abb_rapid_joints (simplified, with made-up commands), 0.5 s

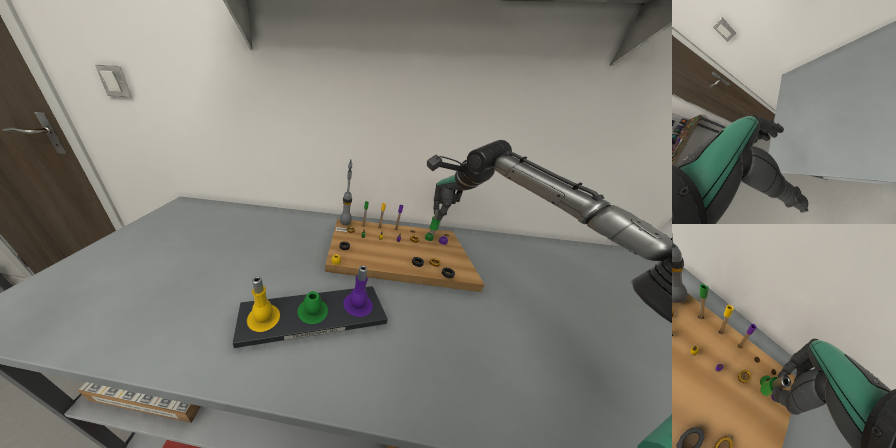R joints 90 73 -70 77 67 -67 29, 591 -534 141, 1 0 -100, 91 -41 1, 5, tips 15 32 124, 16 59 125, 6 44 66, -10 41 58, -21 40 52. L joints 86 66 -39 106 74 -98 30, 507 329 287, 0 0 -100, -100 0 0, 96, tips 15 12 123, 21 -106 124, 4 -106 125, -13 -107 122, -28 -104 102. Torso joints 226. Base. Head -20 23. Camera 153 -33 437, 80 -32 -51, -35 -94 5
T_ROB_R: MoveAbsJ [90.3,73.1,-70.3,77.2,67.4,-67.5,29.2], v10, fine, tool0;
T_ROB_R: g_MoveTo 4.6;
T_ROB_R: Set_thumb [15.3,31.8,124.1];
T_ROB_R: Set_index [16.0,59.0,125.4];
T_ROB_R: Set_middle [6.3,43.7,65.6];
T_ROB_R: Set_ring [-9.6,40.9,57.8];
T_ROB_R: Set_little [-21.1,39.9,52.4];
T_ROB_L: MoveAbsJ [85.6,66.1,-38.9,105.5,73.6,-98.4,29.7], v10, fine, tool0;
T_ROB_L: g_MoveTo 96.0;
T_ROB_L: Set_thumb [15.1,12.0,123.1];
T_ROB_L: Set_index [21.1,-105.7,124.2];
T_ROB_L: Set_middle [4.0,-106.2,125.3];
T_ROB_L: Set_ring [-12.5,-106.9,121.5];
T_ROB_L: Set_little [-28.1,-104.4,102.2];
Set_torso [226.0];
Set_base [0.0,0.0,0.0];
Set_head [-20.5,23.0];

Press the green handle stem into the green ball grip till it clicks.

T_ROB_R: MoveAbsJ [88.0,77.9,-67.5,100.2,70.2,-70.3,33.3], v300, fine, tool0;
T_ROB_R: g_MoveTo 0.0;
T_ROB_R: Set_thumb [16.0,43.8,121.2];
T_ROB_R: Set_index [17.7,47.8,121.6];
T_ROB_R: Set_middle [6.3,44.8,62.6];
T_ROB_R: Set_ring [-10.4,42.7,55.7];
T_ROB_R: Set_little [-21.4,41.6,50.7];
Set_base [-0.1,0.0,0.0];
